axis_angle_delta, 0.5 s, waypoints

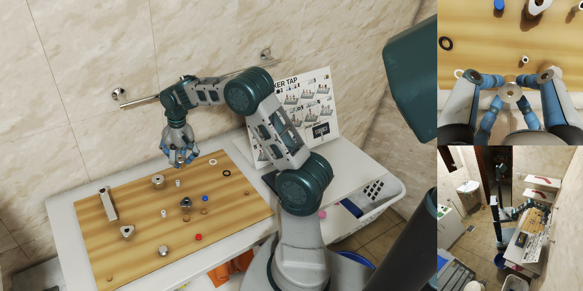R 564 -232 87, 0 0 -100, 98 22 0, 37, tips 0 -28 157, 28 0 157, 0 28 157, -28 0 157. Base. Camera 55 463 916, 34 -66 -67, -88 -47 2

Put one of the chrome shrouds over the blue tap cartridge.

position: -15.5 -9.3 3.7; rotation: 0.84 0.21 0.50 0.1; gripper: 2.2; thumb: 0.0 1.3 -0.5; index: -2.1 0.0 -1.0; middle: 0.0 -2.1 -1.0; ring: 2.3 0.0 -1.1
